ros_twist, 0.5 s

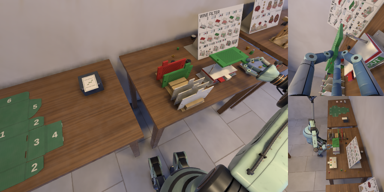R 476 -473 153, 86 51 2, -7 17 -98, 3, tips 0 -14 145, 7 4 144, -2 6 145. Base. Head -10 56. Camera 49 197 611, 55 -10 -83, -17 -98 0

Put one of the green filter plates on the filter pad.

twist: {linear: {x: 0.000, y: 0.000, z: -0.041}, angular: {x: 0.01, y: 0.01, z: 0.00}}
gripper: {position: 0.050}
thumb: {thumb_x: 0.000, thumb_y: 0.000, thumb_z: 0.000}
index: {index_x: 0.000, index_y: 0.000, index_z: 0.000}
middle: {middle_x: 0.000, middle_y: 0.000, middle_z: 0.000}
cmd_vel: {linear: {x: 0.000, y: 0.000}, angular: {z: 0.000}}
head: {pan: 0.00, tilt: 0.00}
